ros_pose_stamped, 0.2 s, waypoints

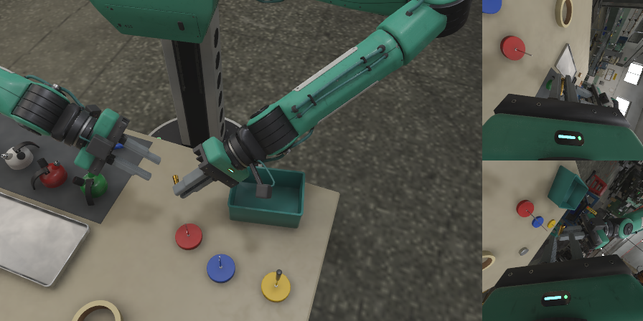R 555 128 198, 5 84 -53, -66 43 61, 26. L 576 196 167, 44 -74 -51, 25 -44 86, 8. Camera 925 379 791, -57 -11 -81, -19 98 0
right_pose: {position: {x: 0.5552, y: 0.1284, z: 0.1977}, orientation: {x: -0.300, y: 0.823, z: 0.443, w: 0.192}}
right_gripper: {position: 0.0261}
left_pose: {position: {x: 0.5763, y: 0.1956, z: 0.1672}, orientation: {x: 0.837, y: 0.228, z: 0.132, w: 0.479}}
left_gripper: {position: 0.0079}

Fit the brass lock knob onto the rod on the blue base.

right_pose: {position: {x: 0.5535, y: 0.1324, z: 0.1931}, orientation: {x: -0.188, y: 0.839, z: 0.490, w: 0.143}}
left_pose: {position: {x: 0.5763, y: 0.1954, z: 0.1671}, orientation: {x: 0.838, y: 0.228, z: 0.132, w: 0.478}}
left_gripper: {position: 0.0077}
